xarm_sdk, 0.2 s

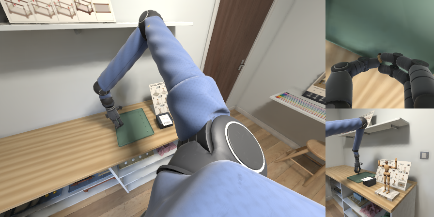R 742 -361 45, 0 0 -100, -99 12 0, 0, tips 0 -11 159, 15 11 161, -15 7 159. Base. Head -56 40. Camera 106 -77 726, 42 -64 -65, -83 -56 0
arm.set_servo_cartesian([741.8, -360.7, 44.9, -179.7, 0.1, -97.1])
arm.set_gripper_position(0)
arm.move_thumb(0.0, -10.6, 159.2)
arm.move_index(15.2, 10.6, 161.0)
arm.move_middle(-15.2, 7.2, 159.3)
base.move(0.0, 0.0, 0.0)
head.move(-56.2, 39.8)

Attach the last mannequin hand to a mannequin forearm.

arm.set_servo_cartesian([706.5, -394.8, 77.2, -179.8, 0.1, -100.8])
arm.move_thumb(0.0, -7.8, 157.6)
arm.move_index(15.2, 6.6, 159.5)
arm.move_middle(-15.2, 7.1, 159.4)
head.move(-56.1, 39.8)
